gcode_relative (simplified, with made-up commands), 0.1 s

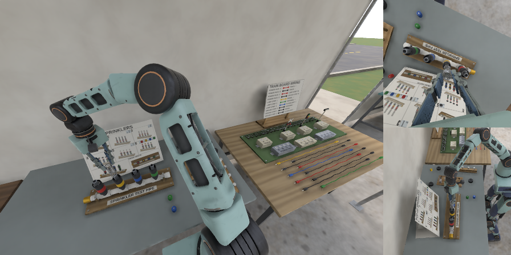R 461 348 269, 0 1 -100, -61 79 1, 27. Base. Camera 1 106 755, 74 -27 -62, -34 -94 0

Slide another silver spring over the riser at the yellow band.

G91 G1 X0.5 Y-0.2 Z-2.1 A0.0 B0.0 C0.0 S21.6
